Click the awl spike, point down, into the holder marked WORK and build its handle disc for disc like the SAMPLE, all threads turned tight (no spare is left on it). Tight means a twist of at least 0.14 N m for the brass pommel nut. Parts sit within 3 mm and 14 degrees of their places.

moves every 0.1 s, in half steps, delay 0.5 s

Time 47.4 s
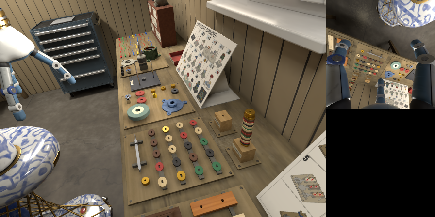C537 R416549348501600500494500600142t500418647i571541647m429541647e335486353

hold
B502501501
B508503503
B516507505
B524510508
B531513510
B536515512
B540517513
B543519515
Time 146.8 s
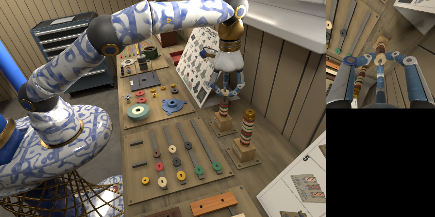C537 R541593385499600500597501525025t500479646i518511646m483509646e461530372

R500502500t500506498i494495497m506495497
R500500500t500502499i498498499m502498499
R498490500t500499500i501500500m499500500
R492478498t500499500i501501500m499501500
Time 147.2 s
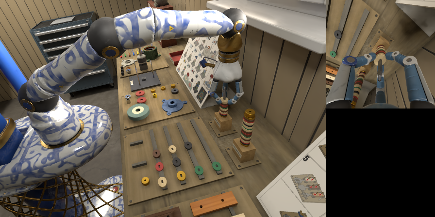C537 R541600385500600500597500525025t500479646i519510646m483509646e461531370

R473478494t500498500i502501500m498501500e475468476
R452488485t500497500i502501500e461450464
R445502471t500494500i503501499m496500499e458450461
R450516457t500489500i507505499m491505499
R469532439500502500500t500490500
R483544424500504500500t500492500
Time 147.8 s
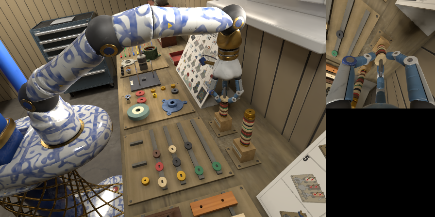C537 R540597385500600500597500525030t500478646i521512646m480512647e461530370

R489552415502504500500
R492554414502504500500
R492552414500504500500
R489554415500504500500
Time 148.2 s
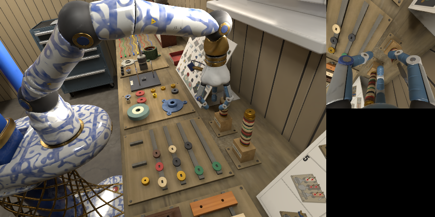C537 R529599377500600499597500525044t500469646i527515646m474514646e452520362

R492550422500504500500
R492544430498504500500
R494532447e497522470
R496520466500502500500e497516479
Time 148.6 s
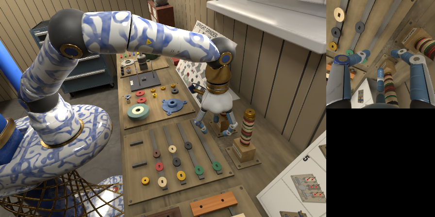C537 R527611359500600500598500522055t500464646i531518646m469518646e450522353

R498510483
hold
hold
hold
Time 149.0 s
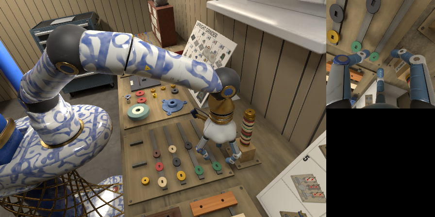C537 R525621343500600500598500519055t500464646i531518646m469518646e450527345

hold
hold
R500510500t500502500i499499500m502499500
R500518500t500504500i497498500m504498500
R500522500
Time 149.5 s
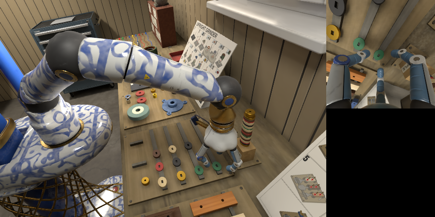C537 R524623340500600500598500518055t500464646i531518646m469518646e450529342

R500520500t500504500i497498500m504498500
R500514500t500504500i497498500m504498500
R500506500t500504500i497499500m504498500
R500502500t500504500i497499500m504498500
Rt500504500i497499500m504498500
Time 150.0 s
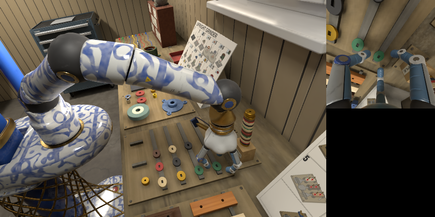C537 R525626339500600500598500518051t500466646i529517646m471516646e450530342

Rt500504500i497498500m504498500
Rt500504500m504498500
Rt500504500i497498500m504498500
R500496500t500504500m504498500
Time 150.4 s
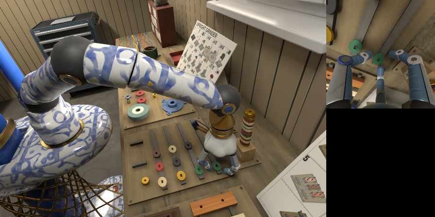C537 R525628339500600500598500518043t500471646i526515646m475514646e451532342

R500480502t500504500i497498500m504498500
R501462506t500504500m504497500
R500440525t500499500i497498500m500499500
R502424546t500502499i498499499m503498498
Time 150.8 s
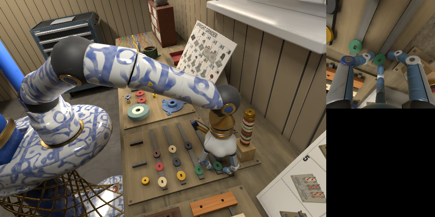C537 R525628339500600500598500518033t500476646i523513646m480512646e451532342

R503422564t500505497i494496497m507496496
R504428577t500509496i490495495m511494494
R505430581m510494495e496472536
R503428583e496476536
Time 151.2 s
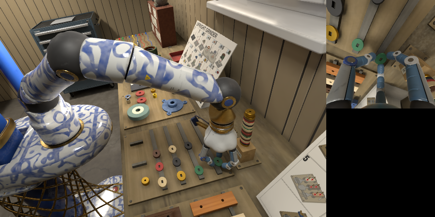C537 R525623341500600500598500518028t500479647i521512646m483510647e450530343

R503430581i492495497e499478541
R505430583e502482542
R510434580
R520442573
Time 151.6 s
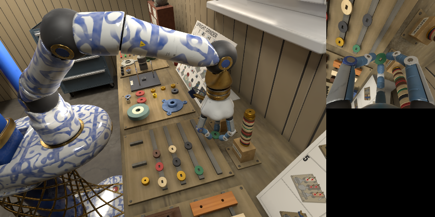C537 R525606355500600500598500518025t500480646i520511645m484510646e448521350

R544464556
R561484539
R558498522
R543504510
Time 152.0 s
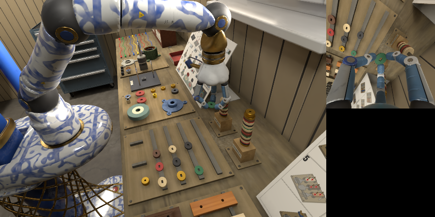C537 R527590374500600500598500518025t500480646i520511646m484510645e447516359

R522504503
Ri492494496m508494496
hold
R500500498
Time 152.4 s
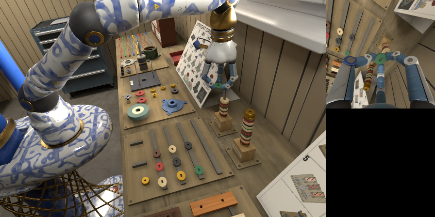C537 R536583385500600501598500518025t500480646i520511646m484510645e455522369

hold
R501504496504494499500
R502506492509488498500
R501508494
